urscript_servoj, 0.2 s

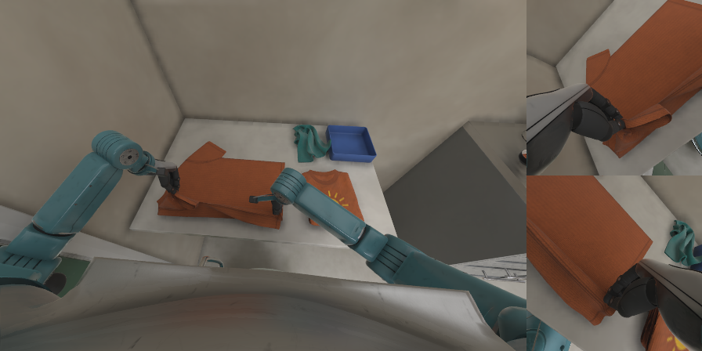R joints 28 11 -57 101 15 -97 59, 343 -22 887, -39 0 -92, 92 0 -39, 0, tips 12 48 121, 22 46 122, 3 56 126. L joints 9 45 -10 118 42 -96 27, 359 326 966, -39 0 -92, -92 0 39, 0, tips 19 -47 122, 22 -57 126, 5 -50 122. Torso joints 428. Base. Head 5 56. Camera 103 6 1473, 56 4 -83, 8 -100 0
servoj([0.4851, 0.1870, -1.0033, 1.7594, 0.2629, -1.6980, 1.0255]) # right
rq_move(255) # right
set_thumb([0.012, 0.048, 0.121]) # right
set_index([0.022, 0.046, 0.122]) # right
set_middle([0.003, 0.056, 0.126]) # right
servoj([0.1575, 0.7827, -0.1795, 2.0656, 0.7301, -1.6714, 0.4664]) # left
rq_move(255) # left
set_thumb([0.019, -0.047, 0.122]) # left
set_index([0.022, -0.057, 0.126]) # left
set_middle([0.005, -0.050, 0.122]) # left
set_torso([0.428])
set_base([0.000, 0.000, 0.0000])
set_head([0.0802, 0.9799])

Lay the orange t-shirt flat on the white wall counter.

servoj([0.5108, 0.1706, -0.9756, 1.7005, 0.3084, -1.6900, 0.9933]) # right
set_thumb([0.019, 0.068, 0.110]) # right
set_index([0.020, 0.036, 0.116]) # right
set_middle([0.004, 0.045, 0.120]) # right
servoj([0.2637, 0.7431, -0.2475, 1.9518, 0.7187, -1.6924, 0.4350]) # left
set_thumb([0.019, -0.068, 0.111]) # left
set_index([0.020, -0.035, 0.116]) # left
set_middle([0.005, -0.045, 0.120]) # left
set_head([0.0787, 0.9796])
